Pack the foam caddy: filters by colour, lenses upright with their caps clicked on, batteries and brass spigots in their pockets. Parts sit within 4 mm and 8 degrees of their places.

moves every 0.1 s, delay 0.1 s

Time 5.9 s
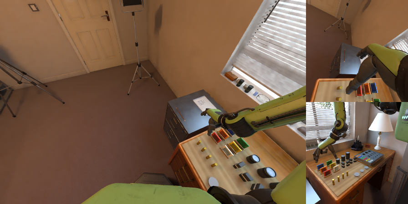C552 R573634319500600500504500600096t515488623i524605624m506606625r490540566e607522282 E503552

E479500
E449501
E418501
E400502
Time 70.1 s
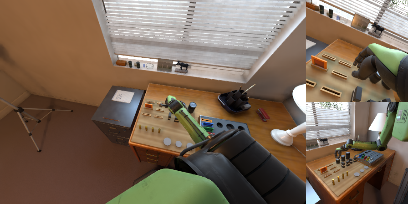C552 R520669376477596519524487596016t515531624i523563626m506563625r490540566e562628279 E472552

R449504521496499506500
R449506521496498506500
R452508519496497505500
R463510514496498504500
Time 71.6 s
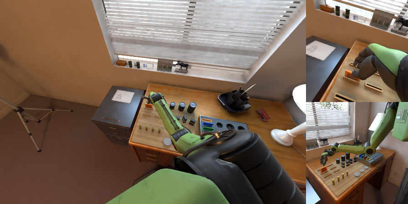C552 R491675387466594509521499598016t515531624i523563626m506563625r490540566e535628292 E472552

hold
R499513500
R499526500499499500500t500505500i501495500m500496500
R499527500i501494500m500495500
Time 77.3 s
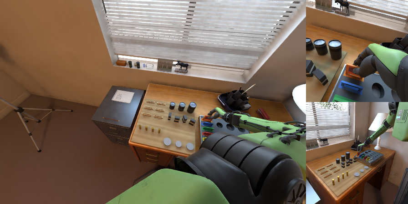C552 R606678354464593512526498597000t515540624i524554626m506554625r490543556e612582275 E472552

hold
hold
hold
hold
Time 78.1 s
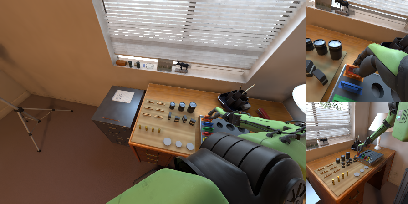C552 R606677354464593509525500597000t515540624i523553626m506555625r490543556e613579276 E472552

hold
hold
hold
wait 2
R500501501501501501500
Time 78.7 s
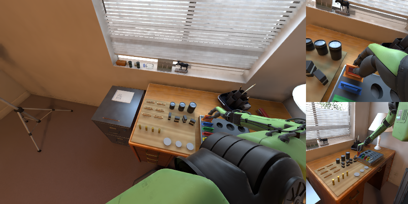C552 R606676354464593509525500597000t515539624i523553626m506555625r490543556e613579277 E472552

R500502501
R500504500502500500500
R500505499
R499505498501500500500
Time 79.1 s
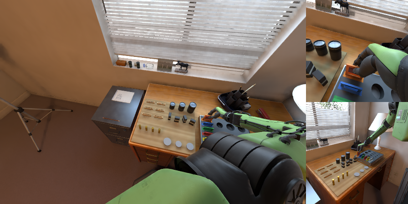C552 R606678354463592512526498597000t515539624i523553626m506555625r490543556e612582275 E472552

R499505499502500500500
R499505500
R500505499501500499500
R500505499501500499500
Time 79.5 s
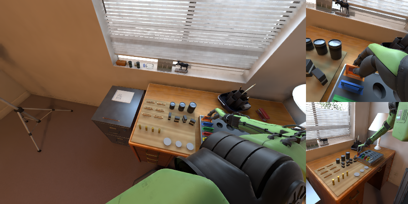C552 R606680354464592514526496597000t515539624i523553626m506555625r490543556e611585273 E472552

R499505499501500499500
R499505499501500500500
R500505499502500500500
R500505499
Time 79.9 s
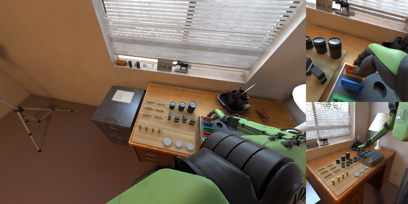C552 R606682353464592516526494596000t515539624i523553626m506555625r490543556e610588272 E472552

R500505499501500499500
R499505500501500499500
R499505500501500499500
R500505500501500500500
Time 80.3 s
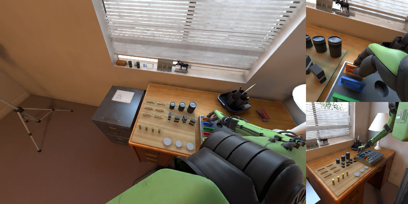C552 R606684353465592517526491596000t515539624i523553626m506555625r490543556e609591271 E472552

R500504500501500500500
hold
R500500500
hold
hold
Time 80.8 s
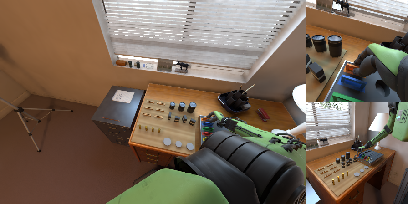C552 R606685353465592519526490596000t515539624i523553626m506555625r490543556e608593270 E472552

hold
hold
hold
R499499500
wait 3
Rt501510496i499493497m500496498
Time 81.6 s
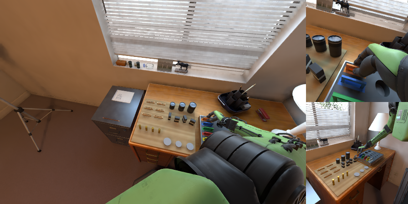C552 R606685353465592518526491596000t515539624i523553626m506555625r490543556e608593270 E472552

R500499500t500499500i500499500m500499500
R500498500t500499500i500502500m500501500
R500497500t500498500i500503500m500503500
R500491500498499501500t500497500i500504500m500504500
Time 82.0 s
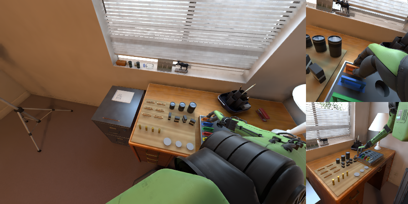C552 R606685353465592518526491596004t515537624i524555626m506556625r490543556e609592271 E472552

R499484501497497501500t500495500i499507500m500505500r500499502
R496478504497492500500t500497500i500505499m500503500r500499505
R490475508497488498500t500498500m500502500r500499505
R478478514501486496500t500491500i500510500m500510500r500499506
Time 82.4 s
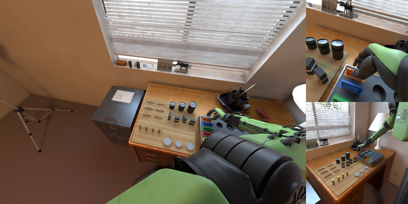C552 R604676355464593510515495599013t515533624i524561625m506561625r490542560e612581276 E472552

R467483519505486494500t500482500i500517500m500518500r500499505
R460488522508490491500t501481500i500519500m500519500r500499504
R457491522509495489500
R460494519509502489500t500494500i500505500
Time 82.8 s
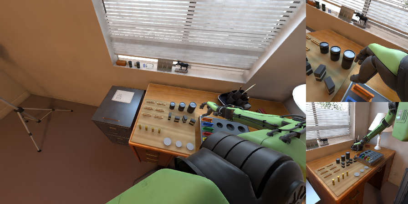C552 R588671364475596515499484599052t515514624i524581625m506581625r490540565e612580279 E472552

R463496517508507490500
R463497517507510492500
R462499519506513494500
R458502523502515495500
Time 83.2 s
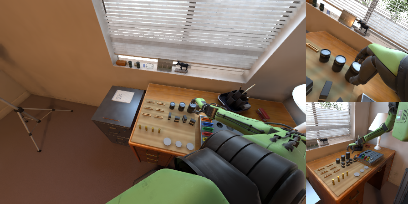C552 R573669372490596527511474596055t515511624i524582626m506582625r490540566e604596276 E472552

R455504525498515496500
R454505526493514496500
R458506526489512497500
R461509524486509498500
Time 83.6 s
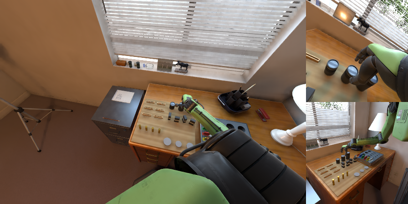C552 R554672382500598519529482594055t515511624i524582626m506582625r490540566e579619283 E472552

R465511522485506499500
R473513516488503500500
R483513510492501501500
R492509504
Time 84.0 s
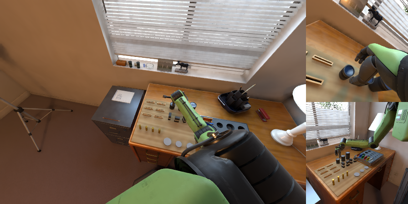C552 R542678388501600501534499594055t515511624i524582626m506582625r490540566e559622295 E472552

hold
R501500500500500500500
hold
hold
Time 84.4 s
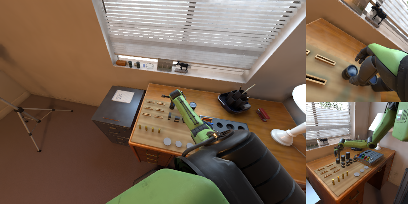C552 R541678389500600500534500594055t515511624i524582626m506582625r490540566e558622296 E472552

hold
hold
hold
R501500500
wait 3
R500511501500498500500
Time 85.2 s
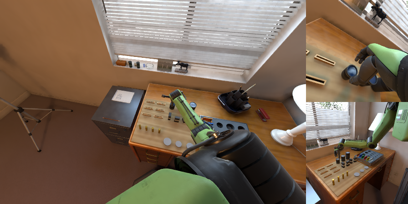C552 R542679389500600500534500594055t515511624i524582626m506582625r490540566e558622296 E472552

R500522501500497500500t500506500i500496500m500496500
R500523501500497501500i500495500m500495500
R500516500500498500500t500506500i500495500m500495500
R500508500500498500500t500504500i500495500m500495500
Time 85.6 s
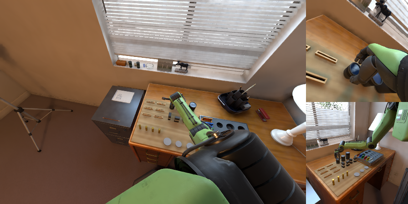C552 R542686389500600500531500595048t515516625i524579626m506579625r490540566e556623296 E472552

Rt500504500i500495500m500495500
Rt500504500i500494500m500495500
Rt500499500i500494500m501500500
Rt500506499i500497499m500498499
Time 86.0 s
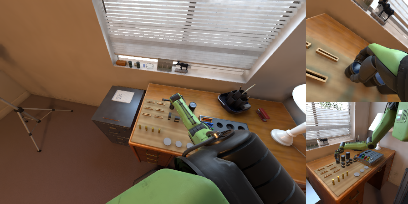C552 R542688389500600500529500596039t515519625i524573626m506574625r490540566e555623296 E472552

Rt501514497i499495498m500495498r500500497
Rt502518496i499494498m499493498
Rt501513498i499494499m500495499r500500497
R500498500t501513498i499492499m500493499r500500497
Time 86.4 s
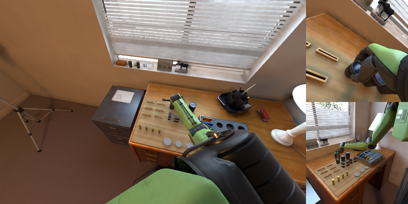C552 R542688389500600500530500596037t515521624i524573625m506573625r490540563e555623296 E472552

R500491500501500500500
R501481500502500499500t501514497m500493498r500500497
R505466498503501497500t501515497r500501497
R510455494504501496500t501516497m500493498
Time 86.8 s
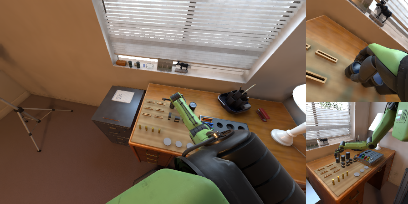C552 R543682389501600502530498595037t515520624i524572625m506573625r490541559e559623294 E472552

R518452489507501496500t501518496i499491498m500492498r500501498
R526456484509501496500t502519496
R534464480510501496500r500501498
R539472477510500496500m500491497
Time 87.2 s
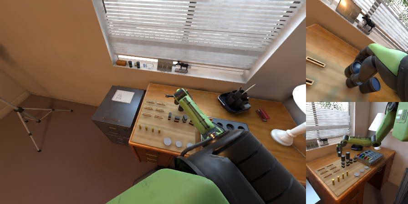C552 R552663384508599513531485594037t515521624i524572625m506573625r490542557e578617287 E472552

R543481475508499496500
R546487474506499496500
R547493474502500495500
R546498474499502494500
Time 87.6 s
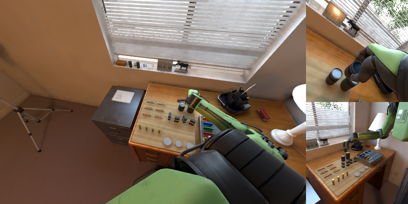C552 R572655374514596525529472592037t515521624i524572625m506573625r490543556e604595281 E472552

R545503475496505493500
R546507475495506492500
R546511475495507493500
R547514474496508494500
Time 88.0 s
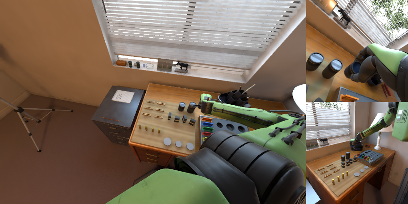C552 R592656364525595519532474591037t515521624i524572625m507573625r490543556e612572286 E472552

R547517474496508496500
R546520475495507498500
R546523475494505502500
R543524477493503506500
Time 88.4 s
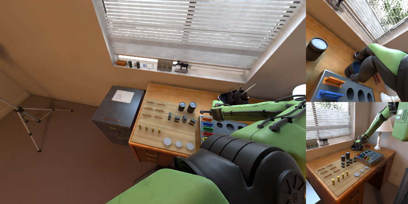C552 R612664353530595510540478589037t515521624i524572625m507573625r490543556e612563290 E472552

R535523481492501510500
R527520485493500514500
R520515489494499516500
R514512491497499515500
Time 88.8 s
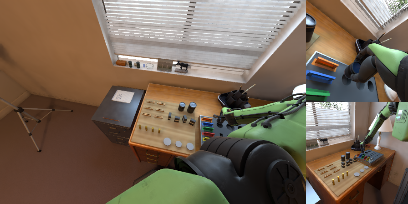C552 R626674346513599499543495590037t515521624i524572625m507573625r490543556e613563288 E472552

R508509493500500510500
R502506496502501505500
R500503499502501502500
R499501500
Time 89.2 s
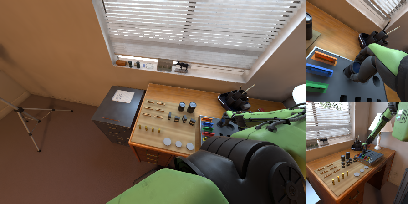C552 R628677343500600498544502590037t515521624i524572625m507573625r490543556e614567282 E472552

hold
hold
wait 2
R499499500
hold
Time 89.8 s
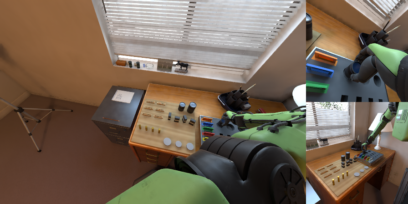C552 R628677343500600499544501590037t515521624i524572625m507573625r490543556e614568282 E472552

hold
hold
R499500500500499499500
R499500501500496498500
R499502500500495498500
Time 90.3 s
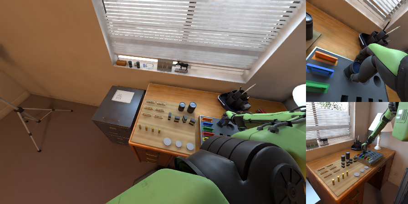C552 R628678343501600499541501591037t515521624i524572625m507573625r490543556e615568281 E472552

R500504499501497499500
R500505499
R500504499502499500500
R499505500
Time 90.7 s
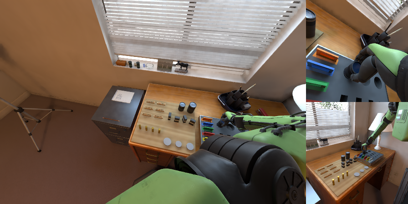C552 R628680343502600500539499592037t515521624i524572625m507573625r490543556e615572278 E472552

R499505500501498500500
R500505499501498500500
R500505500501498500500
R499505500501498500500
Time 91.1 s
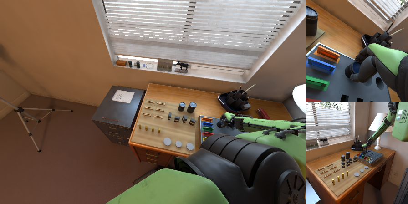C552 R628682343502600502536498593037t515521624i524572625m507573625r490543556e614576275 E472552

R499505500501499500500
R500505500501499500500
R500505500501499500500
R500505500501500499500
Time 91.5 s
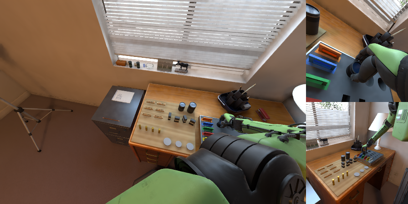C552 R628684343502600503534496594037t515521624i524572625m507573625r490543556e614581272 E472552

R500505501501500499500
R499505500501500500500
R499505501501500500500
R500504501
